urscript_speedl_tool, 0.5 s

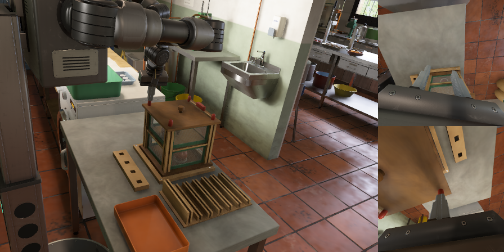R -106 487 1210, -9 97 23, -94 0 -35, 0. L -112 456 1419, 0 100 0, 98 0 19, 50. Base. Camera 762, 6 45 89, 99 -12 0

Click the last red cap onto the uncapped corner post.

speedl(in_tool([0.002, 0.002, -0.001, 0.00, 0.00, 0.00]), a=5) # right
rq_move(255) # right
speedl(in_tool([0.000, 0.000, 0.000, 0.00, 0.00, 0.00]), a=5) # left
rq_move(139) # left
set_base([0.000, 0.000, 0.000])
